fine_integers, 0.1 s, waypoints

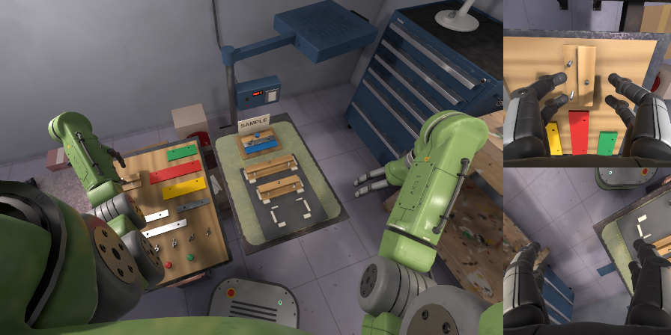R 433 -310 204, 0 0 -100, 0 100 0, 126, tips 18 -74 147, 18 74 147, -18 74 147, -18 -74 147. L 425 563 67, 0 0 -100, 88 48 0, 58, tips 19 37 147, 18 -36 147, -18 -37 147, -18 37 146. Base. Camera 101 13 779, 52 9 -85, 17 -99 0
43346,-30985,20419,-5,-31393,22,12610,1842,-7385,14667,1842,7366,14673,-1842,7366,14673,-1842,-7367,14673,42492,56299,6726,16026,26988,14,5755,1869,3708,14690,1842,-3646,14671,-1842,-3670,14658,-1842,3680,14638,0,0,0

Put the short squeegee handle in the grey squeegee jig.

43348,-30966,20422,-4,-31403,7,12610,1842,-7381,14669,1842,7362,14675,-1842,7362,14675,-1842,-7362,14675,42485,56303,6723,16023,26994,22,5834,1869,3728,14692,1842,-3738,14664,-1842,-3673,14661,-1842,3656,14640,-48,-30,0
